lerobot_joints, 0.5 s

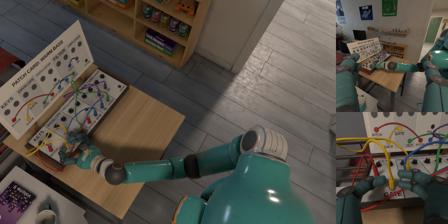R joints 31 3 -22 91 -46 -56 145, 626 -131 74, 94 -23 -27, -23 -97 1, 20, tips 0 -19 129, 12 18 130, -12 18 130. L joints 16 37 34 132 -62 78 -120, 326 207 350, 28 -96 -7, -96 -28 -2, 126, tips 0 75 145, 12 -74 147, -12 -74 147. Torso joints 474. Base. Camera 286 175 1071, 3 -51 -86, -93 -33 15
{"right_j1.pos": 31.2, "right_j2.pos": 3.0, "right_j3.pos": -22.1, "right_j4.pos": 90.8, "right_j5.pos": -45.8, "right_j6.pos": -56.2, "right_j7.pos": 145.5, "right_grip.pos": 16, "right_thumb_x.pos": 0.0, "right_thumb_y.pos": -18.8, "right_thumb_z.pos": 129.4, "right_index_x.pos": 11.5, "right_index_y.pos": 18.2, "right_index_z.pos": 130.4, "right_middle_x.pos": -11.5, "right_middle_y.pos": 18.0, "right_middle_z.pos": 130.2, "left_j1.pos": 16.5, "left_j2.pos": 37.1, "left_j3.pos": 34.3, "left_j4.pos": 132.3, "left_j5.pos": -62.0, "left_j6.pos": 78.4, "left_j7.pos": -120.1, "left_grip.pos": 100, "left_thumb_x.pos": 0.0, "left_thumb_y.pos": 75.2, "left_thumb_z.pos": 145.4, "left_index_x.pos": 11.5, "left_index_y.pos": -74.1, "left_index_z.pos": 146.5, "left_middle_x.pos": -11.5, "left_middle_y.pos": -74.1, "left_middle_z.pos": 146.5, "t1.pos": 474.2, "forward.pos": 0.0, "left.pos": 0.0, "turn_left.pos": 0.0}

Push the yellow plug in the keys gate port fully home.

{"right_j1.pos": 28.0, "right_j2.pos": 2.8, "right_j3.pos": -24.4, "right_j4.pos": 97.7, "right_j5.pos": -46.0, "right_j6.pos": -60.1, "right_j7.pos": 143.0, "right_grip.pos": 16, "right_thumb_x.pos": 0.0, "right_thumb_y.pos": -18.5, "right_thumb_z.pos": 129.3, "right_index_x.pos": 11.5, "right_index_y.pos": 17.7, "right_index_z.pos": 130.2, "right_middle_x.pos": -11.5, "right_middle_y.pos": 18.7, "right_middle_z.pos": 130.6, "left_j1.pos": 16.4, "left_j2.pos": 37.0, "left_j3.pos": 34.2, "left_j4.pos": 132.2, "left_j5.pos": -62.0, "left_j6.pos": 78.5, "left_j7.pos": -120.2, "left_grip.pos": 100, "left_thumb_x.pos": 0.0, "left_thumb_y.pos": 75.2, "left_thumb_z.pos": 145.4, "left_index_x.pos": 11.5, "left_index_y.pos": -74.1, "left_index_z.pos": 146.5, "left_middle_x.pos": -11.5, "left_middle_y.pos": -74.1, "left_middle_z.pos": 146.5, "t1.pos": 474.5, "forward.pos": -0.1, "left.pos": -0.1, "turn_left.pos": 0.0}
